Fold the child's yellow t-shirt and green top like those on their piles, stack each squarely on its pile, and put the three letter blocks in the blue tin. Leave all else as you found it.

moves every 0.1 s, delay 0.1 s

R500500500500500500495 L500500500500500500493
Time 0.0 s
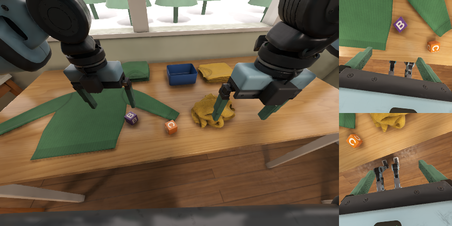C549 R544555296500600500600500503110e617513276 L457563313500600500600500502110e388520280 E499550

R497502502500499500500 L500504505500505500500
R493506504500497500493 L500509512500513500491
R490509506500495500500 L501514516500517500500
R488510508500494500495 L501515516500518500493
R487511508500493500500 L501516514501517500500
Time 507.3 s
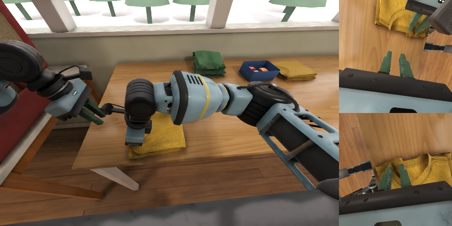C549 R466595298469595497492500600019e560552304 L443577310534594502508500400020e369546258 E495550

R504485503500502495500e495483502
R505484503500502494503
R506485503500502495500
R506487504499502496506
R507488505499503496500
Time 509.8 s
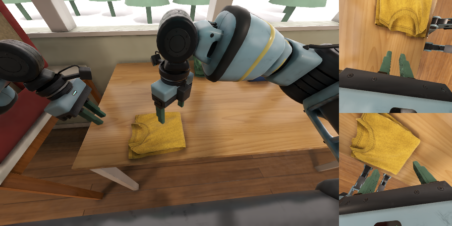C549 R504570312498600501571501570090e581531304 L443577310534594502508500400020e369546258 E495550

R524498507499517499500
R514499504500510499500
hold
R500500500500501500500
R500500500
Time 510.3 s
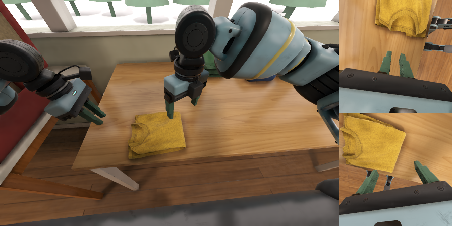C549 R510569314499600500582500557090e586531302 L443577310534594502508500400020e369546258 E495550

hold
B499500500
B491501500
B477502499
B462503499
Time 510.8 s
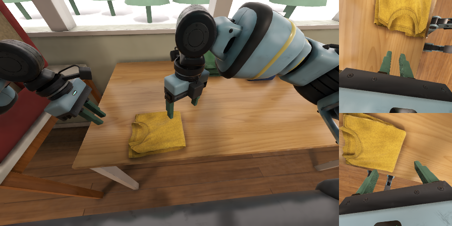C550 R510570314499600500582501557090e586531301 L443577309534594502508499400020e369545256 E495550

B450504499
B445504499
B448504499
B455504499
B467503499
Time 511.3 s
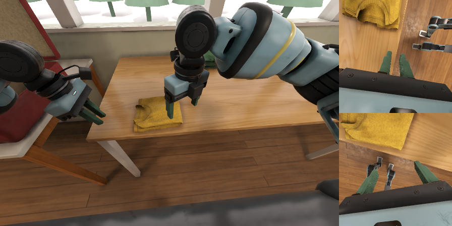C549 R510569314499600500582500557090e586531305 L443577310534594502508500400020e369546261 E495550

B484501499
hold
hold
hold
hold
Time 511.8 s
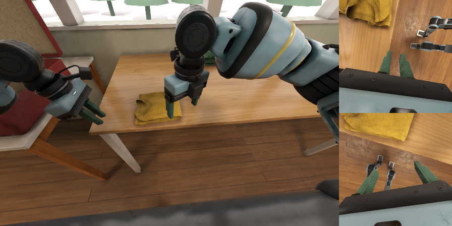C550 R510570314499600500582501557090e586531302 L443577310534594502508499400020e369546257 E495550

L500499498
hold
hold
hold
R498501502500501500500
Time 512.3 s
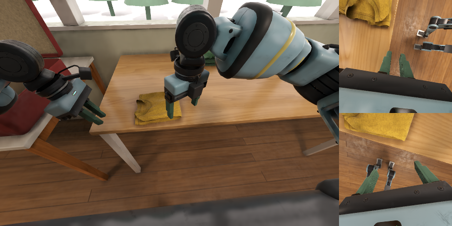C549 R510569314499600500582500557090e586531302 L443577310534594502508500400020e369546258 E495550

R491505516500507500500
R482509531500513500503
R479511537500515500500
R480512535500515500503
R482513532500514500500
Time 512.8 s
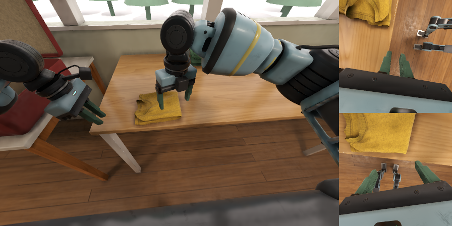C549 R502574329499600500593501538095e575533305 L443577310534594502508500400020e369546258 E495550

R483513530500513500500
R484514527501511500500
R486514524501509500503e477501501
R488514520501508500500
R490513516501507500500
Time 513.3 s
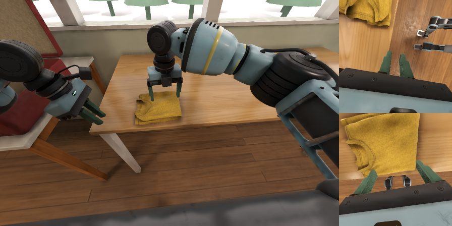C549 R494580341500600499598500520098e564535305 L443577310534594502508500400020e369546258 E495550

R492514512501505500500
R494515508
R496516505500501500500
R498516502500501500503
R498516501500500500503
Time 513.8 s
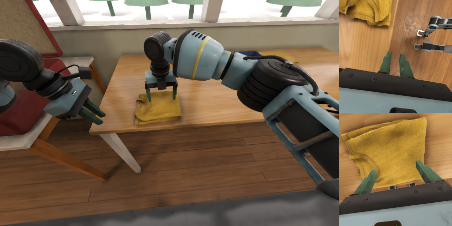C549 R491589346500600500599500514101e556539305 L443577310534594502508500400020e369546258 E495550

R498517501
R499517501
R500517501
R500511500500500500497
hold
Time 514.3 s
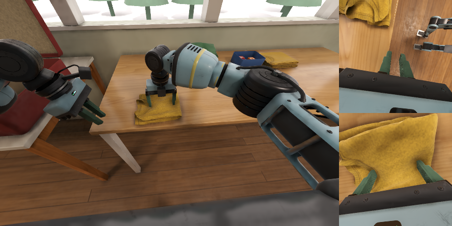C549 R490598347500600500599500514098e556544305 L443577310534594502508500400020e369546258 E495550

hold
R500500500
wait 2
R500500500500500500503
hold
R500500500500500500497
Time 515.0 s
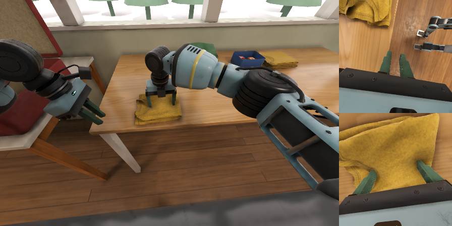C549 R490598347500600500599500514101e556544305 L443577310534594502508500400020e369546258 E495550

hold
hold
R500501500
R500502500
R500502500
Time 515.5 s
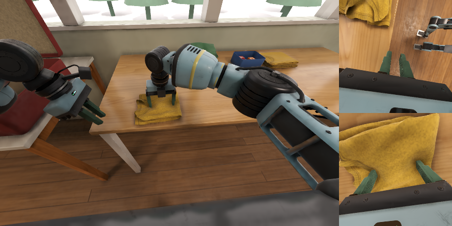C549 R490598347500600500599500514098e556544305 L443577310534594502508500400020e369546258 E495550

R500502500
R500502500500500500503
hold
hold
R500501500500500500497
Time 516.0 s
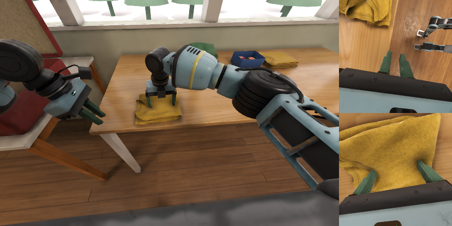C549 R490598347500600500599500514101e556544305 L443577310534594502508500400020e369546258 E495550

hold
hold
R500500500
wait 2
R500500501500500500503
R500500503500497500500
R499501505500495500497
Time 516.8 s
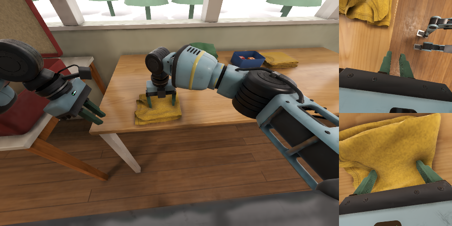C549 R490598347500600500599500514101e555544305 L443577310534594502508500400020e369546258 E495550

R499501507501494500500
R499500507501493500500
R500500506500493500500
R500500505500492500500
R500501505500492500500
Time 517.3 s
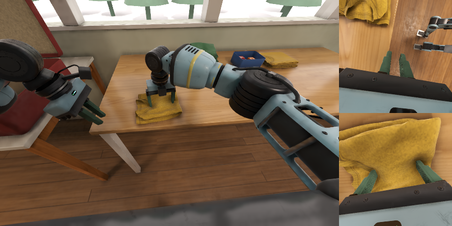C549 R490598350500600500596500527098e553544305 L443577310534594502508500400020e369546258 E495550

R499500505500491500503
R499500504500490500500
R499500503501490500500
R500501503501490500497
R500500503500489500500
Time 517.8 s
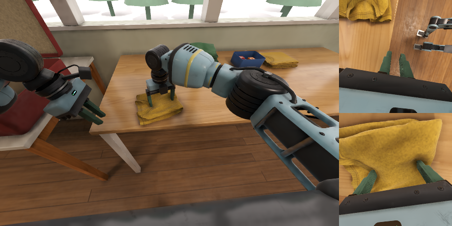C549 R490598352500600501590500544101e551544304 L443577310534594502508500400020e369546258 E495550

R500500503500488500500
R499500502500487500500
R499501502500486500500
R500501502500486500500
R500500502500486500503e497497500
